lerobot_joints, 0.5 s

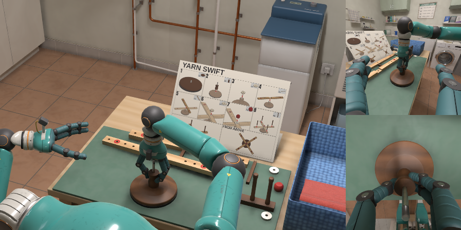R joints 110 23 -67 71 -94 96 -20, 521 70 78, 0 0 -100, 3 -100 0, 18, tips 0 -17 145, 12 18 146, -12 18 146. L joints 28 38 40 121 -68 81 -126, 429 267 231, 43 -90 -7, -90 -43 0, 126, tips 0 75 145, 12 -74 147, -12 -74 147. Torso joints 415. Base. Camera -694 -413 1225, 78 27 -57, 34 -94 2
{"right_j1.pos": 109.9, "right_j2.pos": 22.6, "right_j3.pos": -67.2, "right_j4.pos": 71.1, "right_j5.pos": -93.8, "right_j6.pos": 95.6, "right_j7.pos": -20.4, "right_grip.pos": 15, "right_thumb_x.pos": 0.0, "right_thumb_y.pos": -17.5, "right_thumb_z.pos": 144.7, "right_index_x.pos": 11.5, "right_index_y.pos": 18.1, "right_index_z.pos": 146.5, "right_middle_x.pos": -11.5, "right_middle_y.pos": 17.8, "right_middle_z.pos": 145.9, "left_j1.pos": 28.3, "left_j2.pos": 37.5, "left_j3.pos": 39.7, "left_j4.pos": 120.6, "left_j5.pos": -68.0, "left_j6.pos": 81.0, "left_j7.pos": -125.7, "left_grip.pos": 100, "left_thumb_x.pos": 0.0, "left_thumb_y.pos": 75.2, "left_thumb_z.pos": 145.4, "left_index_x.pos": 11.5, "left_index_y.pos": -74.1, "left_index_z.pos": 146.5, "left_middle_x.pos": -11.5, "left_middle_y.pos": -74.1, "left_middle_z.pos": 146.5, "t1.pos": 415.1, "forward.pos": 0.0, "left.pos": 0.0, "turn_left.pos": 0.0}

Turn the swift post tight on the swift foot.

{"right_j1.pos": 108.6, "right_j2.pos": 22.2, "right_j3.pos": -64.8, "right_j4.pos": 70.9, "right_j5.pos": -95.6, "right_j6.pos": 97.1, "right_j7.pos": 42.2, "right_grip.pos": 3, "right_thumb_x.pos": 0.0, "right_thumb_y.pos": 13.7, "right_thumb_z.pos": 126.9, "right_index_x.pos": 11.5, "right_index_y.pos": -8.8, "right_index_z.pos": 134.5, "right_middle_x.pos": -11.5, "right_middle_y.pos": -6.9, "right_middle_z.pos": 134.9, "left_j1.pos": 28.3, "left_j2.pos": 37.5, "left_j3.pos": 39.7, "left_j4.pos": 120.7, "left_j5.pos": -68.0, "left_j6.pos": 81.0, "left_j7.pos": -125.7, "left_grip.pos": 100, "left_thumb_x.pos": 0.0, "left_thumb_y.pos": 75.2, "left_thumb_z.pos": 145.4, "left_index_x.pos": 11.5, "left_index_y.pos": -74.1, "left_index_z.pos": 146.5, "left_middle_x.pos": -11.5, "left_middle_y.pos": -74.1, "left_middle_z.pos": 146.5, "t1.pos": 415.3, "forward.pos": -0.1, "left.pos": -0.2, "turn_left.pos": 0.0}
